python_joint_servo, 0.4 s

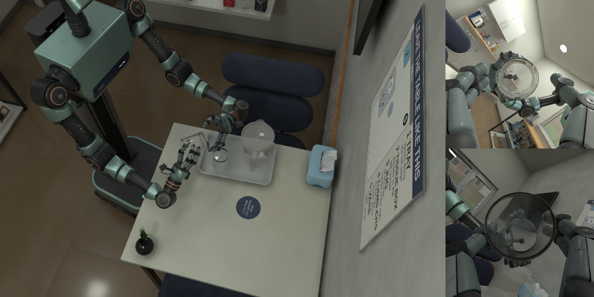R joints 18 4 63 127 -93 -52, 521 -74 298, 5 83 55, 69 -43 58, 67, tips 0 -42 145, 12 41 147, -12 43 146. L joints 35 -2 48 106 -98 54, 562 -5 297, -12 -94 31, -48 33 82, 93, tips 0 55 145, 12 -55 147, -12 -55 147. Torso joints 742. Base. Camera 1014 -689 1580, -25 44 -86, 88 47 -1
right.servo_j([0.321, 0.063, 1.099, 2.215, -1.630, -0.914])
right.gripper.move(0.067)
right.move_thumb(0.000, -0.042, 0.145)
right.move_index(0.012, 0.041, 0.147)
right.move_middle(-0.012, 0.043, 0.146)
left.servo_j([0.610, -0.039, 0.830, 1.844, -1.705, 0.936])
left.gripper.move(0.093)
left.move_thumb(0.000, 0.055, 0.145)
left.move_index(0.012, -0.055, 0.147)
left.move_middle(-0.012, -0.055, 0.147)
torso.move(0.742)
base.move(0.000, 0.000, 0.000)

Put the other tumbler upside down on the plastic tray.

right.servo_j([0.322, 0.062, 1.098, 2.215, -1.631, -0.915])
right.gripper.move(0.053)
right.move_thumb(0.000, -0.005, 0.134)
right.move_index(0.012, 0.010, 0.140)
right.move_middle(-0.012, 0.011, 0.139)
left.servo_j([0.518, -0.107, 0.974, 1.792, -1.657, 0.977])
left.gripper.move(0.069)
left.move_thumb(0.000, 0.037, 0.145)
left.move_index(0.012, -0.042, 0.147)
left.move_middle(-0.012, -0.042, 0.147)
